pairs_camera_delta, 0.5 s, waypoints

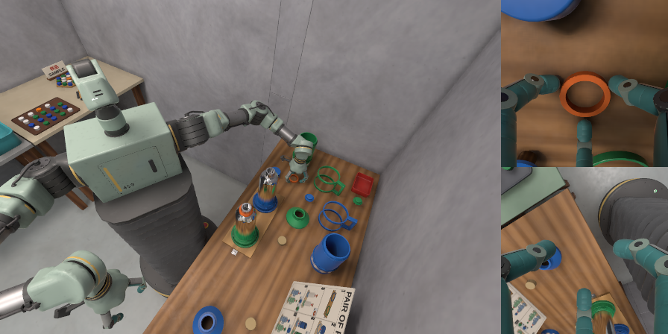R -348 361 628, -5 63 78, -3 -78 63, 68, tips 0 -42 147, 36 21 147, -36 21 147. L 243 60 1266, -4 63 77, -4 -78 63, 60, tips 0 37 147, 32 -19 147, -34 -20 147. Base. Camera 1025, 4 -63 -78

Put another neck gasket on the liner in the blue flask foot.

R: position x=+0 y=+0 z=+0 rotation rx=-0.1 ry=+0.0 rz=+0.0 grip=+1 index index_x=+0 index_y=+0 index_z=+0 middle middle_x=-1 middle_y=+0 middle_z=+0 | L: position x=-1 y=+0 z=+2 rotation rx=+0.3 ry=-0.2 rz=+0.1 grip=-10 thumb thumb_x=+0 thumb_y=-5 thumb_z=+0 index index_x=-5 index_y=+3 index_z=-1 middle middle_x=+5 middle_y=+3 middle_z=-1 | base forward=+0 left=+0 turn_left=+0.0
